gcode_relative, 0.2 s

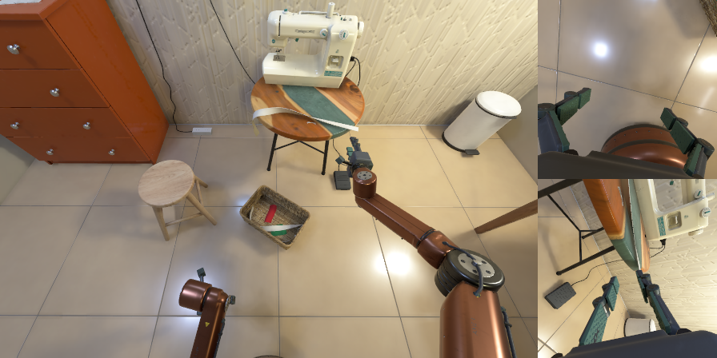R 1046 -365 553, 94 -13 -31, 31 -6 95, 40. L 459 221 281, 0 0 -100, 0 -100 0, 138. Camera 402 0 1277, 54 0 -84, 0 -100 0

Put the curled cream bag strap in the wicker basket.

T1 G91 G1 X1.6 Y-5.4 Z9.6 A-0.7 B-1.3 C-0.8 S39.9
